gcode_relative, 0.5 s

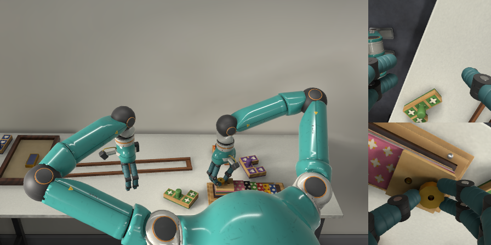R 387 -88 75, 0 1 -100, -17 99 1, 17, tips 0 -18 144, 12 16 146, -12 17 146. L 416 243 156, 0 0 -100, 100 1 0, 69, tips 0 43 145, 12 -42 147, -12 -42 146. Base. Camera -578 433 1063, 77 -30 -57, -35 -94 2

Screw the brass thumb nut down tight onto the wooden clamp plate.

T1 G91 G1 X0.2 Y-0.2 Z0.7 A0.0 B0.0 C0.0 S2.2
T1 M100 (thumb) 0.0 -13.0 8.9
T1 M100 (index) 0.0 10.0 6.0
T1 M100 (middle) 0.0 11.8 6.0
T2 G91 G1 X0.0 Y0.0 Z0.0 A0.0 B0.0 C0.0 S69.2
